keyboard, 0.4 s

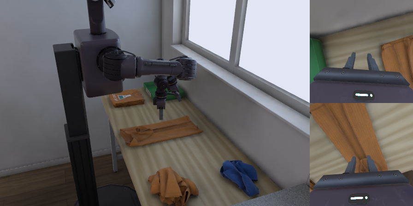R 28 771 1352, 0 100 0, -4 0 -100, 33. L 154 779 1603, 39 92 9, 1 9 -100, 36. Base. Camera 892, -1 45 89, 100 1 0

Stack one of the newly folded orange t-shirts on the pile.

R> d50 f4 s12 e13 z8 L> d8 f5 s22 i4 e13 j6 z5
